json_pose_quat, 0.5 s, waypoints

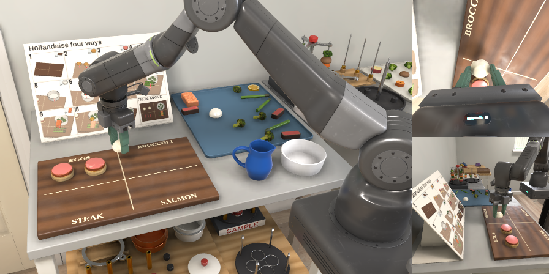R 532 457 74, 0 -1 -100, -92 -38 0, 44. Base. Camera -384 551 696, 78 -30 -55, -34 -94 3
{"arm": {"position": [0.532, 0.457, 0.074], "rotation": [0.002, 0.831, -0.556, 0.003], "gripper": 0.044}, "base": [0.000, 0.000, 0.000]}

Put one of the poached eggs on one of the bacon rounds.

{"arm": {"position": [0.511, 0.530, 0.060], "rotation": [0.001, 0.831, -0.556, 0.002], "gripper": 0.043}}
